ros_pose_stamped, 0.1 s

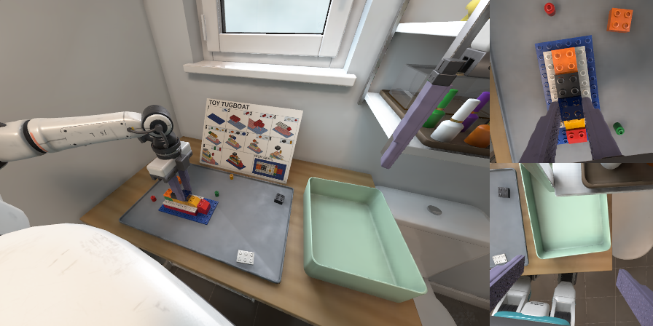R 426 -112 359, 0 0 -100, 0 -100 0, 128. L 340 404 85, 0 0 -100, 97 26 0, 30. Base. Head 31 40. Camera 142 44 515, 65 40 -64, 52 -85 0
right_pose: {position: {x: 0.4262, y: -0.1118, z: 0.3587}, orientation: {x: -1.000, y: 0.000, z: 0.000, w: 0.000}}
right_gripper: {position: 0.1280}
left_pose: {position: {x: 0.3400, y: 0.4042, z: 0.0849}, orientation: {x: 0.609, y: 0.793, z: -0.001, w: 0.000}}
left_gripper: {position: 0.0305}
base: {forward: 0.0000, left: 0.0000, turn_left: 0.000}
head: {pan: 0.549, tilt: 0.699}

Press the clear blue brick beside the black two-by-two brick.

left_pose: {position: {x: 0.3400, y: 0.4042, z: 0.0829}, orientation: {x: 0.609, y: 0.793, z: -0.001, w: 0.001}}
left_gripper: {position: 0.0185}
